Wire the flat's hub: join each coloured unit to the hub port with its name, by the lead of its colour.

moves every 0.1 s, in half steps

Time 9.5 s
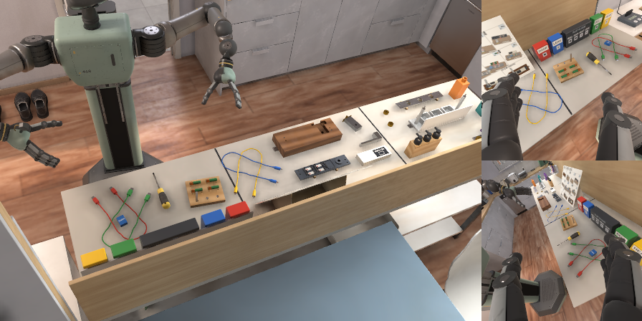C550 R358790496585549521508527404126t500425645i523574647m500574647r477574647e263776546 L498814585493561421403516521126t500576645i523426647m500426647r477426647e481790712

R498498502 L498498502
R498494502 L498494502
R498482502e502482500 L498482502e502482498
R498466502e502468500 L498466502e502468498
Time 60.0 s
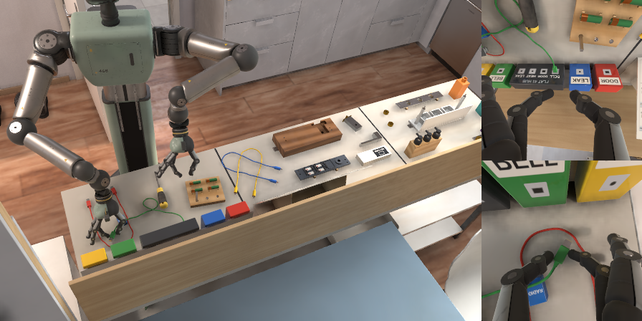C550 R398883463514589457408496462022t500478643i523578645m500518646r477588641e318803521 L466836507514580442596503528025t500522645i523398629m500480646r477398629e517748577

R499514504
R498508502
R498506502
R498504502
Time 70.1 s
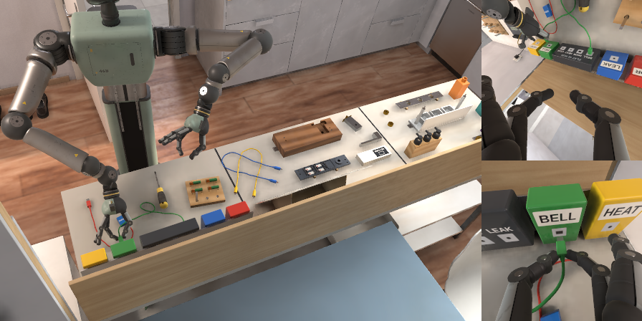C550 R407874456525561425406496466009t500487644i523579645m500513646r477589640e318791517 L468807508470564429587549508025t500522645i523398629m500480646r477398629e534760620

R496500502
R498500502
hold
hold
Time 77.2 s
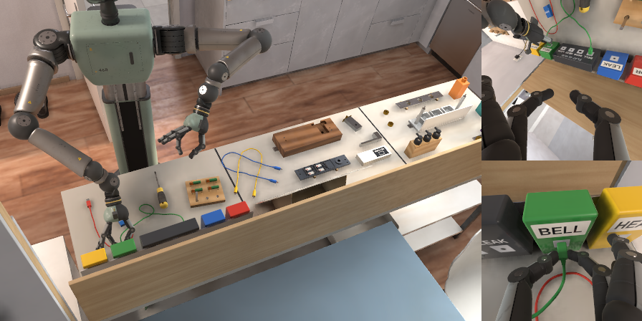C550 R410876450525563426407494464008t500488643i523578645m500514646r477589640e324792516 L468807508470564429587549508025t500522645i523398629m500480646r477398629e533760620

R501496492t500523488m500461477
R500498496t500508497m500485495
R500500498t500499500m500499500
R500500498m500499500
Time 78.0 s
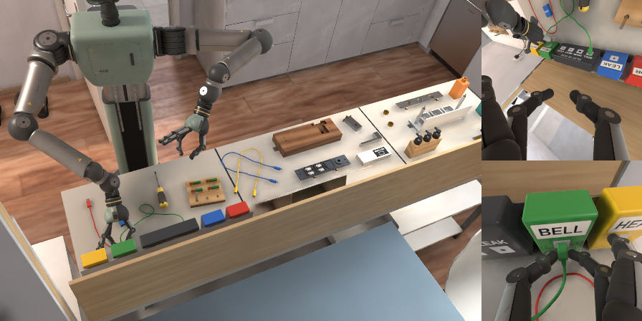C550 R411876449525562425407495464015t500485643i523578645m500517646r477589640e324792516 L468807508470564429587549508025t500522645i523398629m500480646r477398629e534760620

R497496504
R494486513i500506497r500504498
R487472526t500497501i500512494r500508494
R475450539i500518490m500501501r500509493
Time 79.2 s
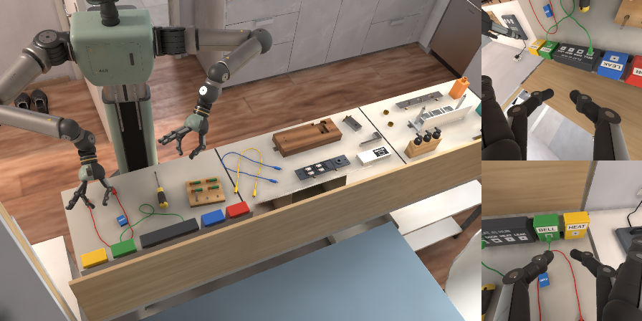C550 R389840471525562425407495464026t500478645i523602629m500521647r477598633e295777521 L468807508470564429587549508025t500522645i523398629m500480646r477398629e534760620

R479488509
hold
hold
R498498502
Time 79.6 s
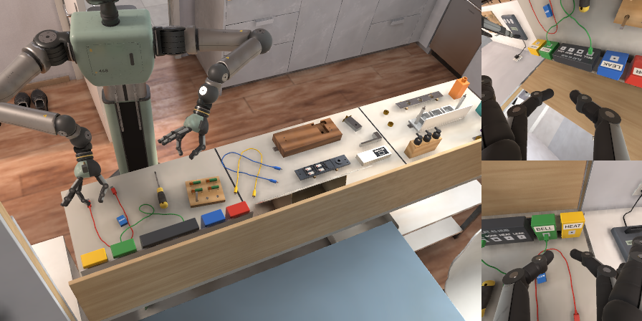C550 R387839472525562426407495464026t500478645i523603629m500521647r477598633e293776522 L468807508470564429587549508025t500522645i523398629m500480646r477398629e534760620

hold
hold
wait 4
R499488504500498502500 L496486502504500501500
R497476506504498503500 L492474501508500501500
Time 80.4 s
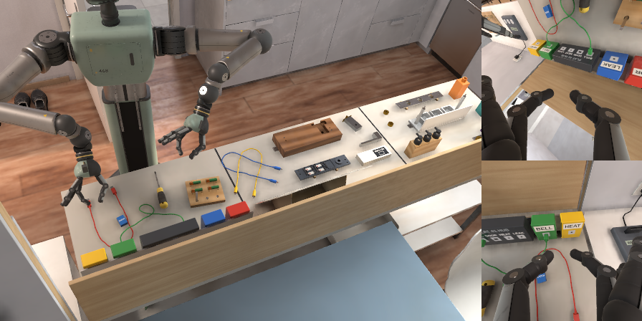C550 R386839472525562426407495464026t500478645i523603629m500521647r477598633e293776522 L468807508470565430587549508025t500522645i523398629m500480646r477398629e533759620

R492458515513500506500 L480464500519500504500
R485450526524500511500e526442485 L462464501533500508500
R477456541532498516500e523416491 L436482500548500510500
R469472554537498520500e520410498 L413510499554500511500
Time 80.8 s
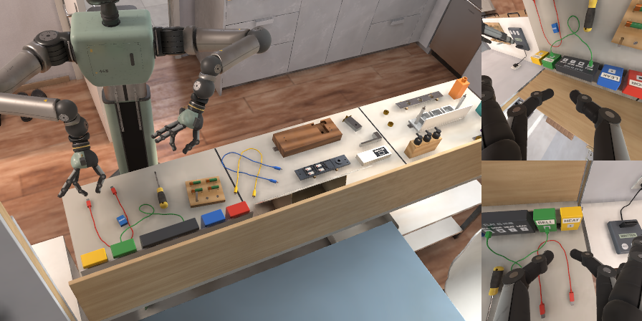C550 R384829478521575437408494462026t500478645i523603629m500521647r477598633e296764520 L460801508466578447584550520025t500522645i523398629m500480646r477398629e530749606

R463490561537500520500e515416504 L403536498554498509500
R464506563536500518500e511430509 L404554502553498507500
R466514565534498518500e509442509 L406562504549498508500
R469522560532496516500e511454507 L412566503545498508500
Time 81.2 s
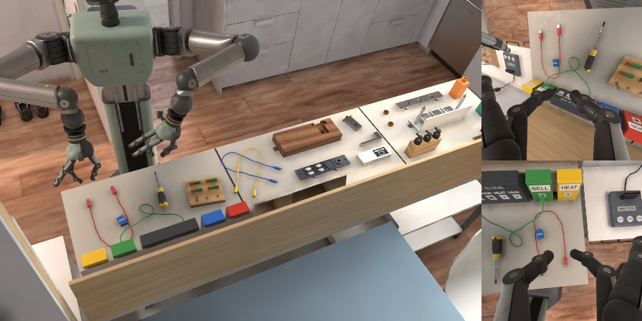C550 R377830491511591459409492459026t500478645i523603629m500521647r477598633e299748522 L439812509461590481581543541025t500522645i523398629m500480646r477398629e516741580

R473528558530498514500e515458506 L414574503543500507500
R475530556530498512500e515464506 L418576502541500505500
R474536554530498512500e517468504 L420578504539498503500
R472540552528498513500e520476501 L420580504537498503500
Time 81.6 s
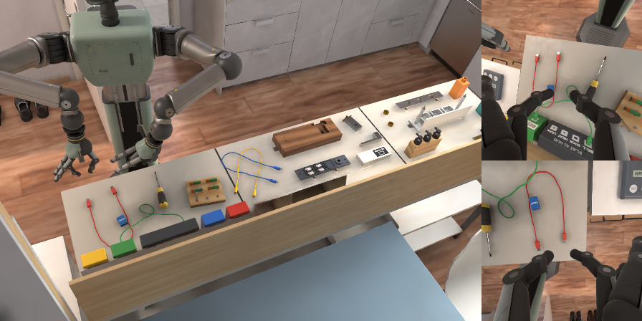C550 R371836502503597478411493456026t500478645i523603629m500521647r477598633e301740523 L423827509458591507579532552025t500522645i523398629m500480646r477398629e500747559

R474542548526498511500e518496496 L424584503535498504500
R478544547524498511500 L428588505535498504500
R479550545523498509500 L432588506532498502500
R479556543523498509500 L435592508532500502500
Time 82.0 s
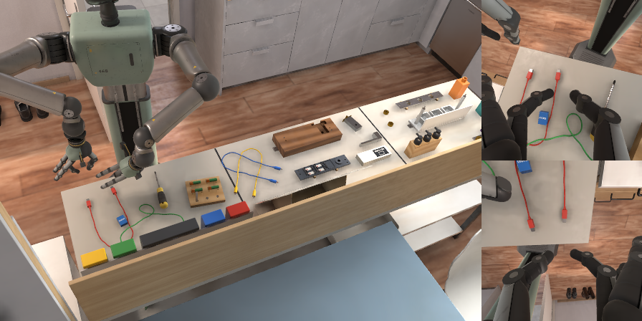C550 R366846513495600496412494453026t500478645i523603629m500521647r477598633e304742522 L406846510456584531578518560025t500522645i523398629m500480646r477398629e481761544

R480560537521498509500 L438596508531500502500
R484564532517498508500 L445596509526500501500
R489562526513500504500 L459586509516498500500
R494556519 L473572509506498499500
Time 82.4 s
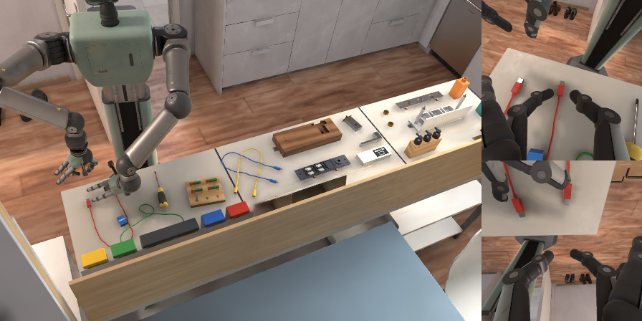C550 R362860521489599511413496452026t500478645i523603629m500521647r477598633e308751518 L393867512456575549578504563025t500522645i523398629m500480646r477398629e458777538

R499538510 L489548509
R503520506500500500500 L497526508
R502506504
hold
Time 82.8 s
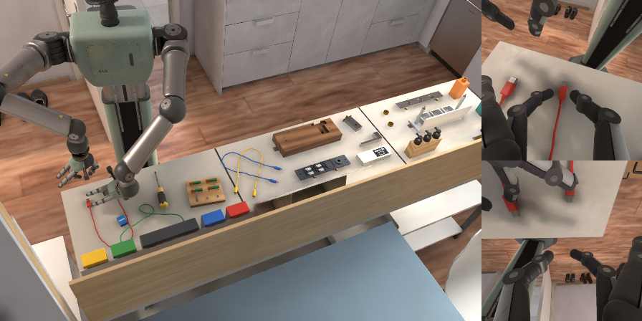C550 R361868522489598513413496452026t500478645i523603629m500521647r477598633e308755517 L390876513456574550577503563025t500522645i523398629m500480646r477398629e454782539

R500498502
L500498502
hold
hold
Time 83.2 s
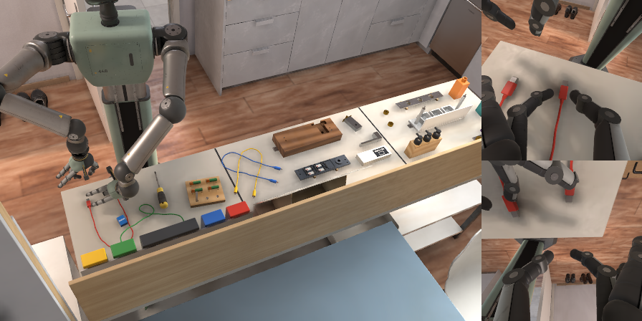C550 R361868522489599513413496452026t500478645i523603629m500521647r477598633e308755517 L390876513456575550577504563025t500522645i523398629m500480646r477398629e454782539

hold
R504498501 L505498505
hold
R504498503
L502498504
